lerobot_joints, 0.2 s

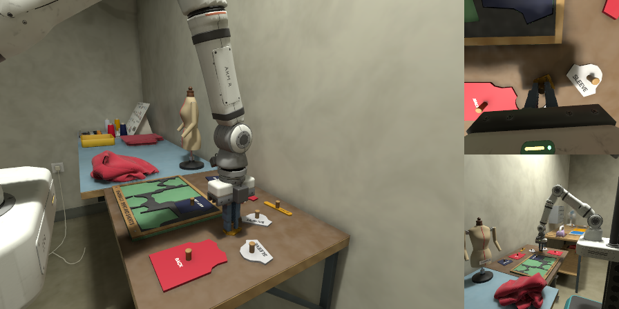R joints -5 48 116 0 16 -89, 521 42 22, 0 0 -100, 100 7 0, 12. Torso joints 578. Base. Camera 228 -401 336, 53 81 -24, 84 -55 2
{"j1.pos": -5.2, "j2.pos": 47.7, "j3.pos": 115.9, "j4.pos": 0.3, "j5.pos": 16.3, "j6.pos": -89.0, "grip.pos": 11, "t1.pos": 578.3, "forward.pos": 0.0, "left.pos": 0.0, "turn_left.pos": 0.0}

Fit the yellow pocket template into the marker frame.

{"j1.pos": -6.4, "j2.pos": 44.6, "j3.pos": 117.7, "j4.pos": 0.3, "j5.pos": 17.6, "j6.pos": -79.7, "grip.pos": 0, "t1.pos": 578.4, "forward.pos": -0.2, "left.pos": 0.0, "turn_left.pos": 0.0}
